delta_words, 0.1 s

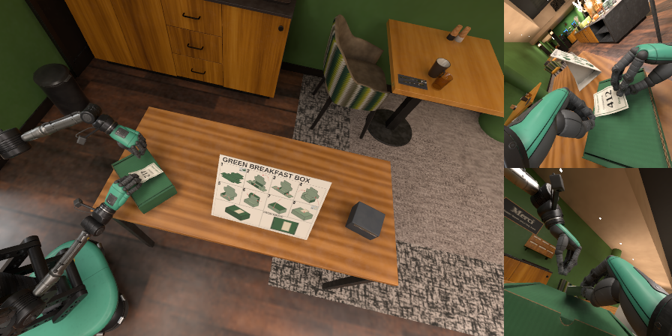R -395 946 454, 43 40 81, 35 -90 25, 0, tips 15 41 124, 22 51 126, 4 58 125, -13 56 121, -27 52 110. L -392 927 552, 20 98 -7, -91 21 35, 0, tips 15 -41 124, 21 -51 125, 4 -49 125, -13 -51 122, -27 -53 109. Base. Camera 1065, 8 87 48, 100 -9 0

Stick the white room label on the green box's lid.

R left 3 down 10 near 3 tipnear 1 tipleft 1t501504499i499496498m500499500r500500500l500500500 L right 7 down 5 near 12 tipaway 0 open 1t500497499i500503499m500501499r500500500l500500500 B500500500
